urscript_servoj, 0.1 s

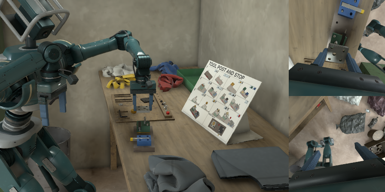R joints 134 81 -101 127 -64 112 -129, 290 -331 1058, 0 0 -100, 0 -100 0, 110. L joints 106 38 -106 101 -78 82 -10, 459 154 924, 0 0 -100, -94 -33 0, 58. Torso joints 329. Base. Camera 857 -1369 1519, -24 92 -32, 97 25 0
servoj([2.3442, 1.4180, -1.7607, 2.2218, -1.1106, 1.9474, -2.2600]) # right
rq_move(0) # right
servoj([1.8585, 0.6612, -1.8578, 1.7714, -1.3668, 1.4270, -0.1723]) # left
rq_move(121) # left
set_torso([0.329])
set_base([0.000, 0.000, 0.0000])

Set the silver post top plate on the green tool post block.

servoj([2.3439, 1.4189, -1.7608, 2.2233, -1.1106, 1.9463, -2.2594]) # right
servoj([1.8260, 0.6073, -1.8609, 1.7388, -1.3862, 1.3962, -0.1945]) # left
rq_move(144) # left
set_base([0.000, 0.000, -0.0002])
